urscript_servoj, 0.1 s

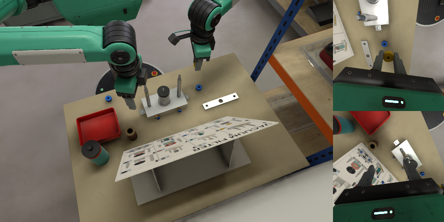R joints 109 17 -101 98 -73 83 16, 539 5 210, 0 0 -100, -88 48 0, 74. L joints 113 58 -112 127 -83 81 142, 453 254 149, 1 0 -100, -97 24 -1, 26. Torso joints 593. Base. Camera 888 -3 745, -44 13 -89, 34 94 -3
servoj([1.9080, 0.3053, -1.7554, 1.7115, -1.2684, 1.4519, 0.2840]) # right
rq_move(84) # right
servoj([1.9689, 1.0161, -1.9547, 2.2249, -1.4453, 1.4100, 2.4846]) # left
rq_move(196) # left
set_torso([0.593])
set_base([0.000, 0.000, 0.0000])

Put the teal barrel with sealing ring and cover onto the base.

servoj([1.9144, 0.3981, -1.7955, 1.7205, -1.2742, 1.4441, 0.4203]) # right
servoj([2.0143, 0.9260, -1.8938, 2.1770, -1.3378, 1.4516, 2.4943]) # left
rq_move(255) # left
